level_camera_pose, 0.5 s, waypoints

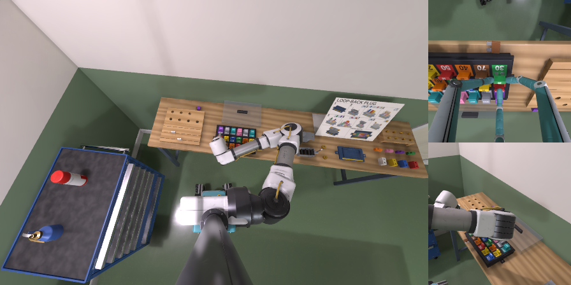R 34 1038 412, 5 89 45, -81 -23 54, 27, tips 0 -22 199, 18 11 199, -14 8 198. Base. Camera 1110, 0 93 36, 100 0 0
R509759353505589545419477554027t500500500i500500500m500500500 B500500500

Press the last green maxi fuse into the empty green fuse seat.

R509761353505589545419477554012t500503499i496495498
